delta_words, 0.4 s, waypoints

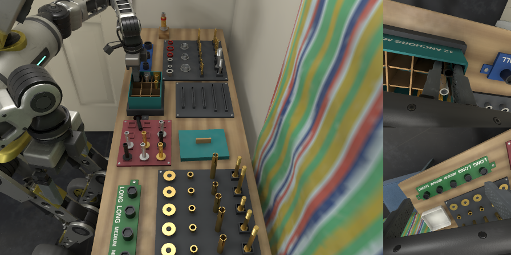R -221 507 352, 0 100 0, 17 0 99, 110. L -180 707 935, 1 100 6, -4 -6 100, 18. Base. Camera 777, 3 72 69, 100 -4 0

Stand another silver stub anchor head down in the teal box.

L right 10 up 28 near 21 open 3 B500500500
